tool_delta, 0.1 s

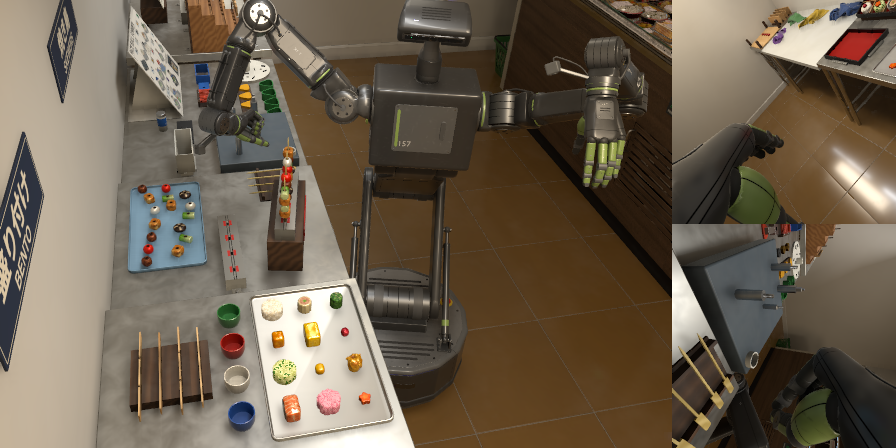R -174 1005 1616, 74 65 16, -21 0 98, 0, tips 14 37 124, 18 48 125, 6 44 69, -10 41 61, -22 40 56. L 532 730 1118, 0 100 0, 6 0 100, 96, tips 15 12 123, 21 -106 124, 4 -106 125, -13 -107 122, -28 -104 102. Base. Camera 1161, 2 63 78, 100 -3 0

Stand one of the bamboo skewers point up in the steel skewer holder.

R504502504500500500500t500502499i500503500m500500500r500500500l500500500 L500500500
